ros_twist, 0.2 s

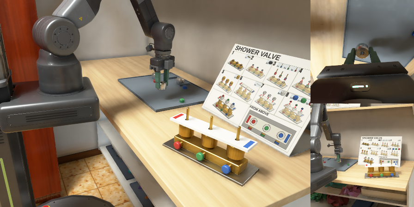R 476 95 883, 0 0 -100, 89 45 0, 41. Base. Camera 53 -951 1258, 33 86 -38, 94 -34 2

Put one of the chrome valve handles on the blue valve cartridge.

twist: {linear: {x: 0.003, y: -0.234, z: 0.055}, angular: {x: -0.01, y: 0.01, z: -0.02}}
gripper: {position: 0.033}
cmd_vel: {linear: {x: 0.000, y: 0.000}, angular: {z: 0.00}}
